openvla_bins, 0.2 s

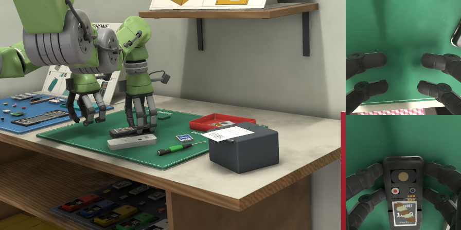R -85 30 1574, 8 97 24, 36 19 -91, 46, tips 18 -31 146, 18 31 146, -18 32 147, -18 -30 146. L -236 24 1595, 7 97 24, 62 15 -77, 35, tips 18 26 131, 18 -25 130, -18 -25 130, -18 25 131. Base. Camera 1245, -7 -97 -24

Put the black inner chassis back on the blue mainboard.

128 128 128 128 128 128 103 128 125 128 128 131 128 128 131 128 128 125 128 128 128 128 128 128 128 71 128 128 128 128 128 128 128 128 128 128 128 128 128 128 128
